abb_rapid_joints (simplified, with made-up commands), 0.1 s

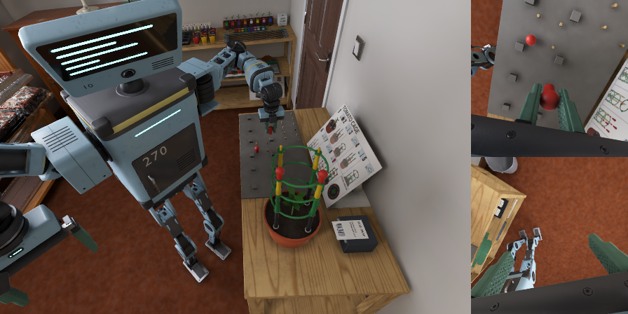R joints -7 135 29 94 134 -93 23, 375 -375 557, 3 0 -100, 0 -100 0, 110. L joints 95 116 -105 136 -101 79 -19, 170 483 201, -1 0 -100, 64 77 -1, 25. Torso joints 522. Base. Camera 730 -242 973, -53 45 -72, 71 70 -9
T_ROB_R: MoveAbsJ [-6.5,135.4,28.8,94.0,134.1,-93.3,23.1], v10, fine, tool0;
T_ROB_R: g_MoveTo 110.0;
T_ROB_L: MoveAbsJ [95.2,115.9,-105.3,135.9,-101.1,78.6,-18.7], v10, fine, tool0;
T_ROB_L: g_MoveTo 24.6;
Set_torso [521.6];
Set_base [0.0,0.0,0.0];

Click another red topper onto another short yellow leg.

T_ROB_R: MoveAbsJ [-6.3,135.3,28.8,94.1,134.1,-93.4,23.2], v10, fine, tool0;
T_ROB_L: MoveAbsJ [97.3,108.5,-99.1,133.6,-95.6,84.4,-14.4], v400, fine, tool0;
T_ROB_L: g_MoveTo 21.2;
